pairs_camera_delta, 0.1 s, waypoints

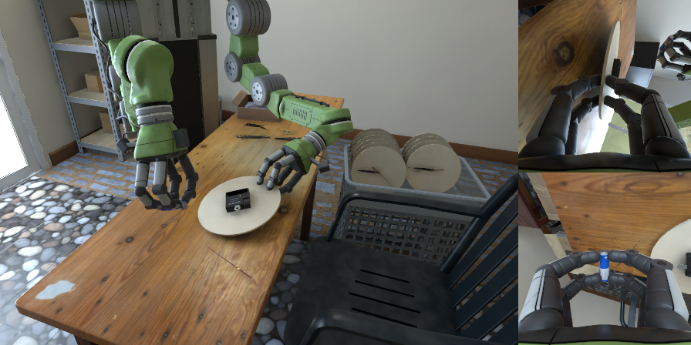R -153 63 592, 16 98 13, 32 -18 93, 8, tips 18 -12 131, 18 12 131, -18 12 131, -18 -13 131. L 18 32 811, -73 64 -23, -34 -64 -69, 0, tips 18 7 142, 18 -7 143, -18 -8 145, -18 5 145. Camera 489, 2 -86 -51

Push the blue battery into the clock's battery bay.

R: position x=+0 y=+0 z=+0 rotation rx=+0.0 ry=-0.1 rz=+0.2 grip=-8 thumb thumb_x=+0 thumb_y=+19 thumb_z=-15 index index_x=+0 index_y=-29 index_z=-26 middle middle_x=+0 middle_y=-30 middle_z=-25 ring ring_x=+0 ring_y=+30 ring_z=-25 | L: position x=+0 y=+1 z=+0 rotation rx=+0.2 ry=+0.3 rz=-0.3 thumb thumb_x=+0 thumb_y=-22 thumb_z=-14 index index_x=+0 index_y=+33 index_z=-23 middle middle_x=+0 middle_y=+43 middle_z=-35 ring ring_x=+0 ring_y=-42 ring_z=-34
